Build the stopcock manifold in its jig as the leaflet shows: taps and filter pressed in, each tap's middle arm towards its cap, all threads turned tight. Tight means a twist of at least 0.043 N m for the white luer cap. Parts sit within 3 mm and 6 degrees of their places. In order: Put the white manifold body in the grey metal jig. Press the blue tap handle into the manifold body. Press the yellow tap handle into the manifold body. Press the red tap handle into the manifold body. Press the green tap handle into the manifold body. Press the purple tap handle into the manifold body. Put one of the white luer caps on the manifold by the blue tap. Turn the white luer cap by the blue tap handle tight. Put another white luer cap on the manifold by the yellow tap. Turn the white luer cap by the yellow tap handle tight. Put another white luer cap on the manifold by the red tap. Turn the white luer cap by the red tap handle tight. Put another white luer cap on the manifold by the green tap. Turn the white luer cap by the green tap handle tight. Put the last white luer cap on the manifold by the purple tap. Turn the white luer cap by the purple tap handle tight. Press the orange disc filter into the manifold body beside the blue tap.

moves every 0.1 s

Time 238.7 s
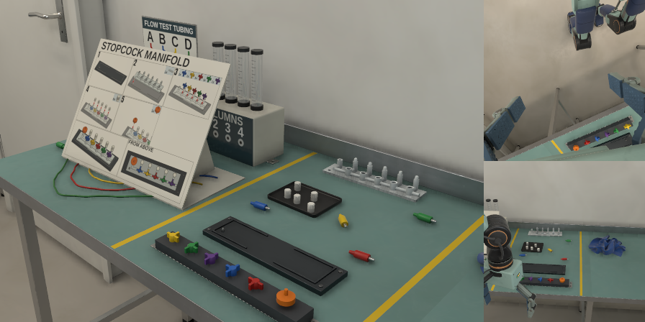C524 R420567370501600500448500585138e348453397

hold
B503499501
B510497505
B521494510
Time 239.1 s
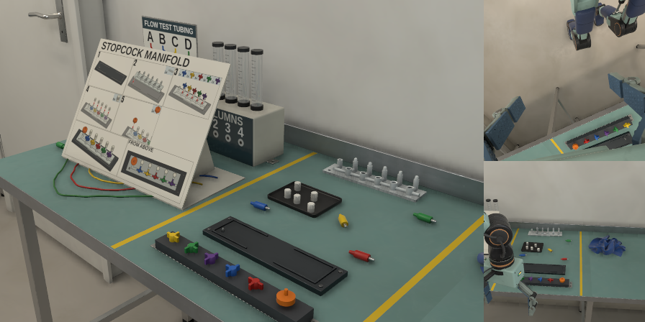C524 R422567371501600500447501585138e349453397

B532490515
B541488519
B549486523
B555484525
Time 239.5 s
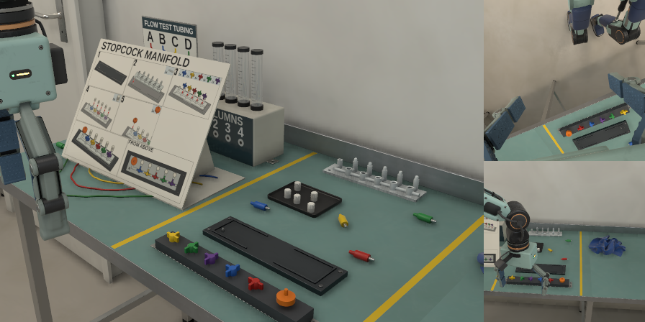C524 R443567382501600500442501581138e366453402

B559483527
B563482530
B564482531
B565481531
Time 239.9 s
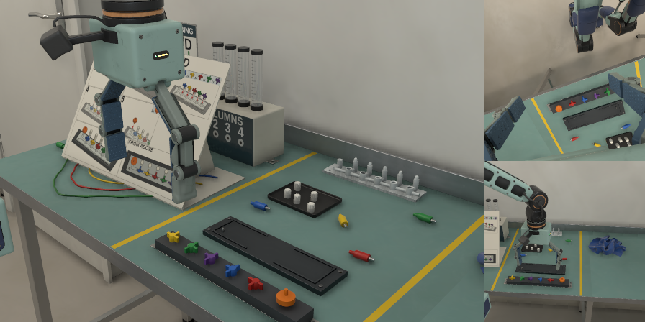C524 R471567399501600500435501576138e393453413

B562482529
B559483527
B553485525
B547487522
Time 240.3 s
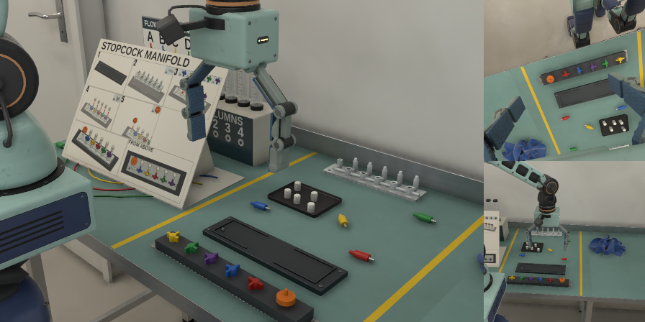C524 R495567417500600500429500570138e417453425

B538489518
B528492513
B517495508
B507498503
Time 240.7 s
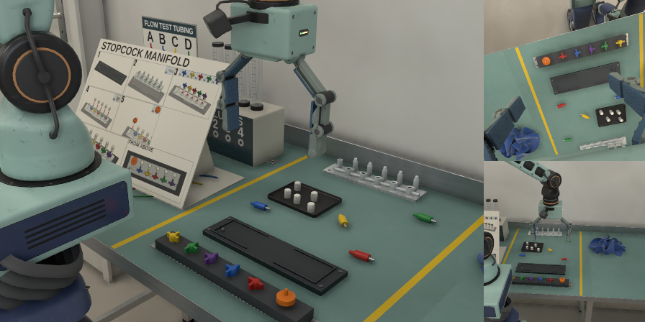C524 R505567425500600500427500568138e429453432

hold
hold
hold
hold
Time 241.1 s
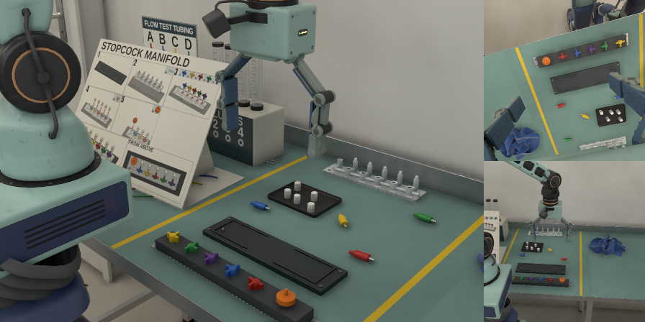C524 R505567425501600500427500568138e428453432

R505503509500504500496
R512506519500508500489
R519510530500513500500
R524513537500517500488
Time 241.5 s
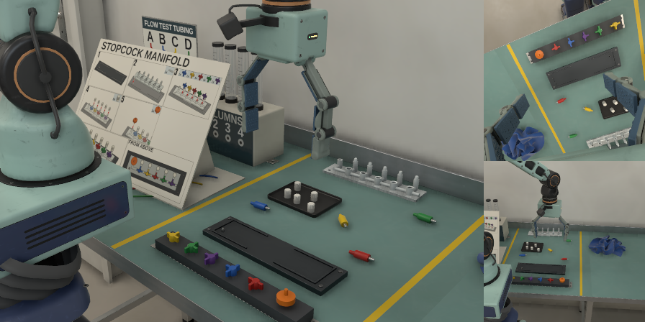C524 R511570435500600500438500578126e434454436

R526515540500518500500
R527515542500518500490
R527514542500519499500
R527514543500519499490
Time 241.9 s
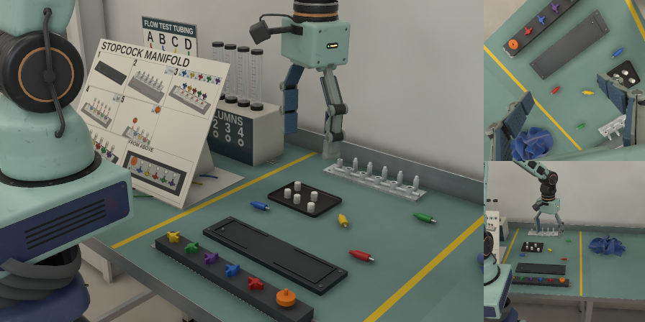C524 R523576453500600499462501592110e448457448

R527514543501519499500
R527515543501519499490
R528515543501519499500
R527515543500519499491
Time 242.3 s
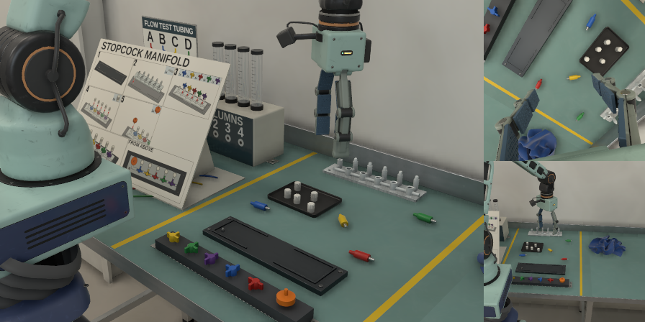C524 R534583471500600500490500599094e460464461

R527514543500519499500
R527514542501519499490
R528514543501519499500
R528515542501519499490
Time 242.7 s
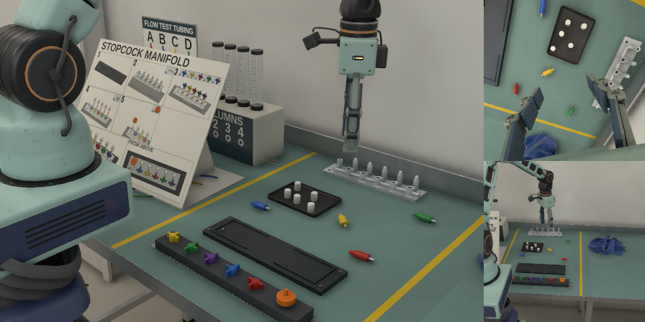C524 R546589490500600499518501598078e469476474

R528515543501519499500
R527515542500519499490
R527514542500519499500
R527516542501519499494
